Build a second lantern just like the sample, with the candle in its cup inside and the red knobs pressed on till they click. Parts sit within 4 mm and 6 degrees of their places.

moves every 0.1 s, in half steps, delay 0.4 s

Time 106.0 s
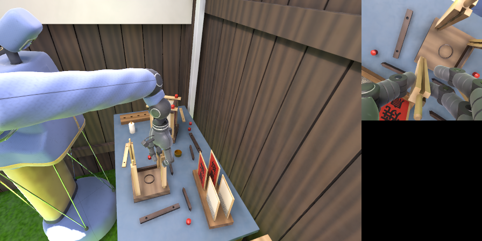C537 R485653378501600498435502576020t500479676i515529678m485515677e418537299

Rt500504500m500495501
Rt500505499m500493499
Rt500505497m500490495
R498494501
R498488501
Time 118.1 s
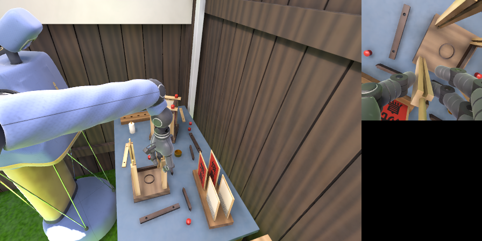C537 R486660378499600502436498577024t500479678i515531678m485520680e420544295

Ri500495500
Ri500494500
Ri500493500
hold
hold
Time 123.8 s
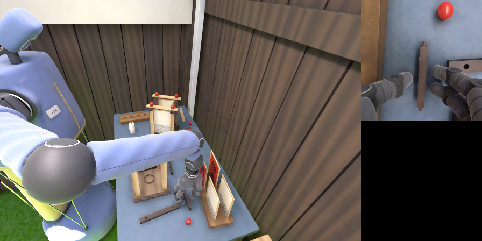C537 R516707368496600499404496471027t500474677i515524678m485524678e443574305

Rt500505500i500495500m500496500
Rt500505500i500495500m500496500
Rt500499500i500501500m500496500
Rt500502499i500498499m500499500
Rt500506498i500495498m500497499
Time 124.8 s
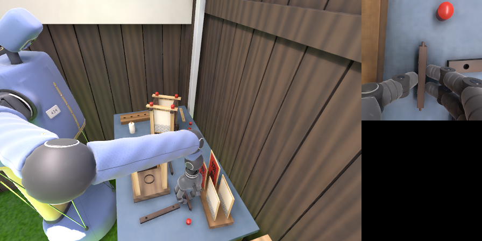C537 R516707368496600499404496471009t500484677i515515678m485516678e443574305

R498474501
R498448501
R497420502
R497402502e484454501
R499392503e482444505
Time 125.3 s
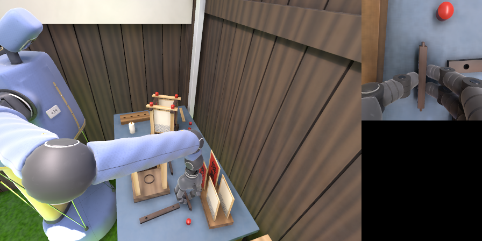C537 R516707368496600499404496471007t500485676i515514678m485515678e443574305

R499392503e481444508
R498392504
R497390502
R491392504
R481394508e477452506
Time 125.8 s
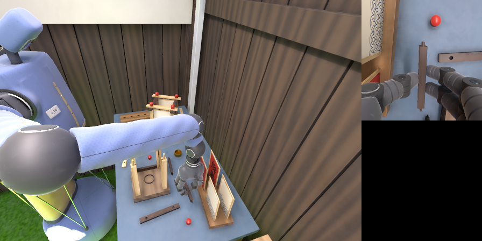C537 R516685368497600499404497471007t500485676i515514678m485515678e438563304

R469398512e473450504
R455402516e467452498
R440410519
R432420521e460460489
R423432522e449440497
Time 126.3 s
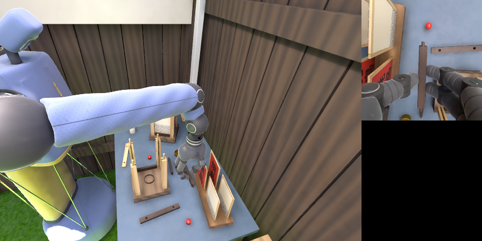C537 R514657369497600499404497471007t500485676i515514678m485515678e431548304

R415442525e435420508
R407452528e428416511
R403462529e436440498
R400474528e450472481
R398486529e461492471
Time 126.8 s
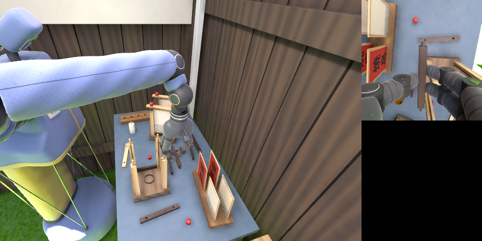C537 R498634373497600499404497471007t500485676i515514678m485515678e419534302

R397498530e467502470
R398510532e472508471
R412528527e487516475
R433544522e501524477
R462546512e510524483
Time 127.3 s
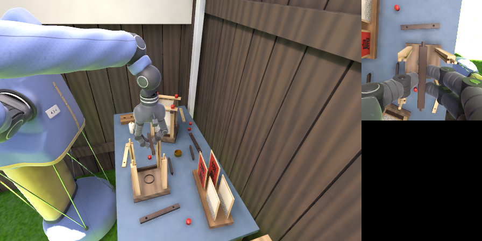C537 R472626380497600499404497471007t500485676i515514678m485515678e402519300

R485536506
R495518503
hold
hold
hold
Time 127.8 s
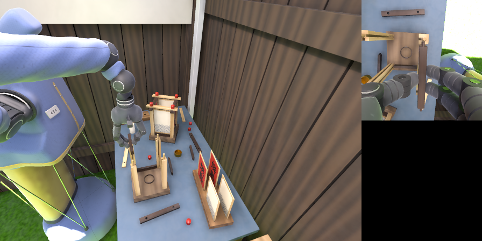C537 R452634385497600498404497471007t500485676i515514678m485515678e399522295

hold
hold
R497502502500502500500
R495504503
R495504503
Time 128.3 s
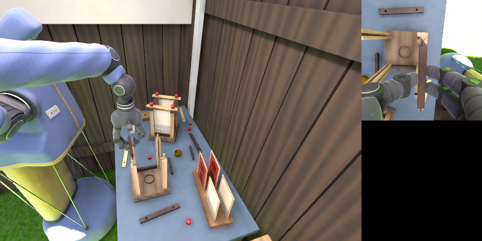C537 R451637386496600499404496471007t500485676i515514678m485515678e400523295

R498506504
R499508503
R498508501
R497506502
R497506502
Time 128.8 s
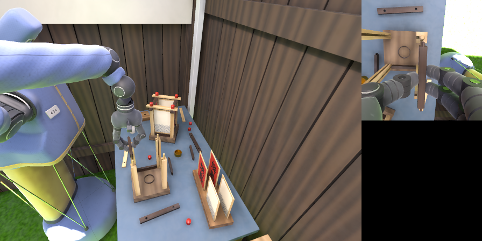C537 R451638386496600499404496472007t500485676i515514678m485515678e401524295

R498506501
R498508501
R498508504
R498508504
R497508502
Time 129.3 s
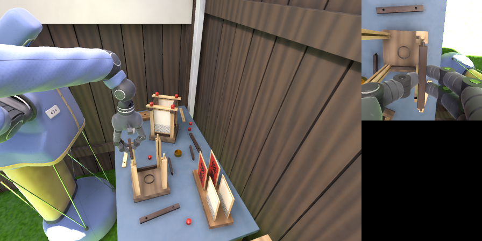C537 R451641386496600499404496472007t500485676i515514678m485515678e402525294

R497508502
R498506501
R498502501
hold
R497498502
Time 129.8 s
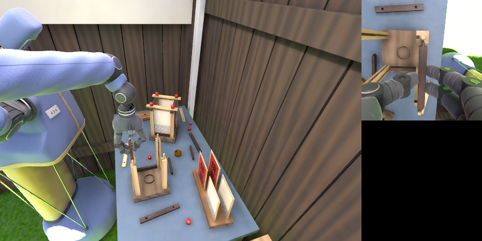C537 R451644386496600499404496472007t500485676i515514678m485515678e404527294

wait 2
R499500503500502500500
R499502503500504500500
R498502501
R497502502
R497504502
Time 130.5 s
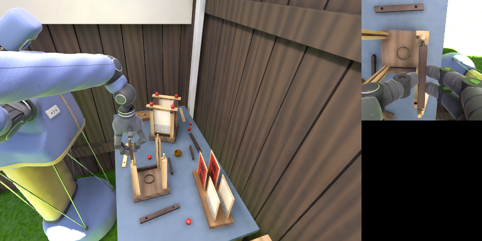C537 R451645386496600499404496472007t500485676i515514678m485515678e404528294

R497504502
R497504502
R498504501
R499506503e502502499
R498506504
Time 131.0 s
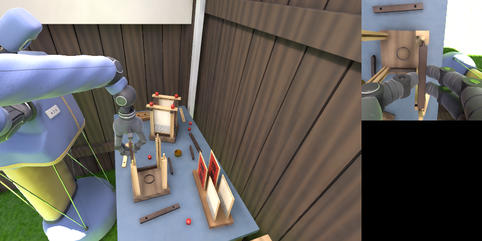C537 R451646386496600499404496473007t500485676i515514678m485515678e405528294

hold
hold
R498496501
hold
R498500501
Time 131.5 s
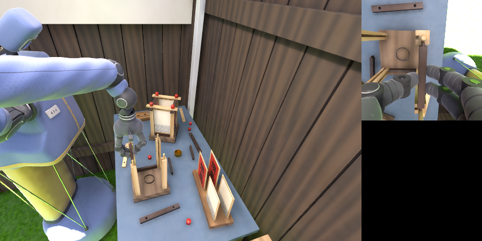C537 R451648386496600499404496473007t500485676i515514678m485515678e406528294

R499510503
R499526503498498501500
R501542502497498507500
R501552502497500509500
R499556503497500509500e539526514
